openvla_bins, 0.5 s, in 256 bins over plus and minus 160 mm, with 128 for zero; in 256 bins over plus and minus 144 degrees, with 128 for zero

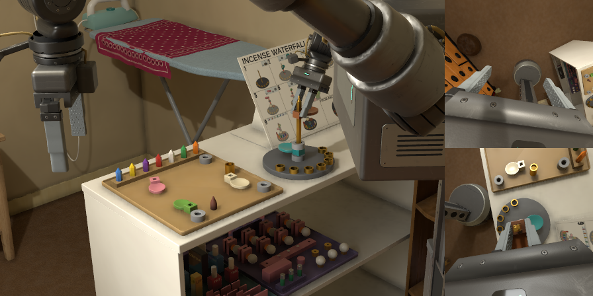R 218 -103 2057, -33 94 8, -65 -29 70, 26. L -208 -5 989, 3 91 40, 2 -40 91, 110. Camera 1688, -3 -91 -40

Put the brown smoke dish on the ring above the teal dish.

130 151 140 128 128 128 0 128 128 128 128 128 128 255
